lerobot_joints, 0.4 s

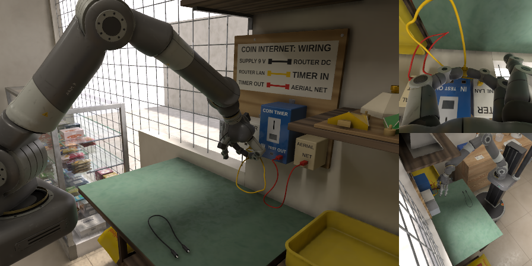R joints 56 33 36 97 -33 30 -94, 692 -303 1034, 50 -12 -86, 23 97 0, 7, tips 0 -18 159, 30 93 177, 0 12 161, -30 92 177. Torso joints 762. Camera -170 -693 1384, 79 55 -27, 58 -82 0
{"j1.pos": 56.0, "j2.pos": 33.3, "j3.pos": 36.4, "j4.pos": 97.1, "j5.pos": -32.9, "j6.pos": 30.4, "j7.pos": -94.1, "grip.pos": 5, "thumb_x.pos": 0.0, "thumb_y.pos": -17.7, "thumb_z.pos": 158.6, "index_x.pos": 30.3, "index_y.pos": 92.6, "index_z.pos": 177.2, "middle_x.pos": 0.0, "middle_y.pos": 12.5, "middle_z.pos": 160.8, "ring_x.pos": -30.3, "ring_y.pos": 92.0, "ring_z.pos": 177.2, "t1.pos": 761.9}

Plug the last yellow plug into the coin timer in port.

{"j1.pos": 54.7, "j2.pos": 34.2, "j3.pos": 36.0, "j4.pos": 94.5, "j5.pos": -33.8, "j6.pos": 34.7, "j7.pos": -95.5, "grip.pos": 0, "thumb_x.pos": 0.0, "thumb_y.pos": -7.7, "thumb_z.pos": 151.8, "index_x.pos": 30.3, "index_y.pos": 94.1, "index_z.pos": 176.3, "middle_x.pos": 0.0, "middle_y.pos": -2.6, "middle_z.pos": 151.8, "ring_x.pos": -30.3, "ring_y.pos": 94.0, "ring_z.pos": 176.6, "t1.pos": 761.9}
